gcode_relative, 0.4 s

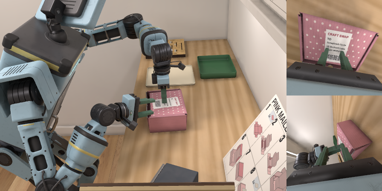R 482 -116 136, 76 60 -24, -19 -14 -97, 40. L 530 19 97, 0 1 -100, 8 -100 -1, 36. Base. Camera 576 -1160 764, -10 87 -48, 99 7 -8

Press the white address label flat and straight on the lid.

T2 G91 G1 X-22.5 Y-0.9 Z-9.8
